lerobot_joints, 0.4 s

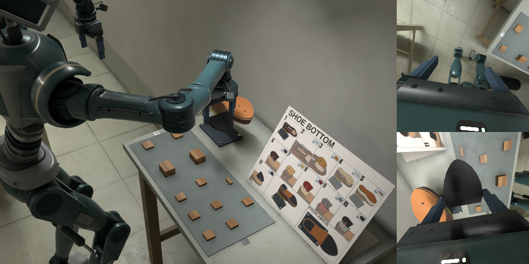R joints 100 65 -101 93 -86 87 -51, 474 -381 216, 1 0 -100, -98 21 0, 88. L joints 152 29 -134 126 134 -62 64, 328 130 315, 0 0 -100, 0 -100 0, 110. Torso joints 401. Base. Camera -353 -1172 1077, 53 57 -63, 73 -68 0
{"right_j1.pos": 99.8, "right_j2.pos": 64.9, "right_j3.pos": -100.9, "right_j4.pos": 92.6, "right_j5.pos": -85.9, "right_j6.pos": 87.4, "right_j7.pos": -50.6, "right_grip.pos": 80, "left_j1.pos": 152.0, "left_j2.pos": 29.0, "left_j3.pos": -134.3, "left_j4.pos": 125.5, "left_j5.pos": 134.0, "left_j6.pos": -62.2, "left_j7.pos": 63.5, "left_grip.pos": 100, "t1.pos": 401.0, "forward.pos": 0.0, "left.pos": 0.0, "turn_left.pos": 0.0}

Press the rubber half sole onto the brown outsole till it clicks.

{"right_j1.pos": 97.4, "right_j2.pos": 46.1, "right_j3.pos": -98.9, "right_j4.pos": 63.8, "right_j5.pos": -83.9, "right_j6.pos": 88.5, "right_j7.pos": -60.7, "right_grip.pos": 70, "left_j1.pos": 152.1, "left_j2.pos": 29.0, "left_j3.pos": -134.3, "left_j4.pos": 125.5, "left_j5.pos": 134.1, "left_j6.pos": -62.2, "left_j7.pos": 63.5, "left_grip.pos": 100, "t1.pos": 401.0, "forward.pos": 0.0, "left.pos": 0.2, "turn_left.pos": 0.0}
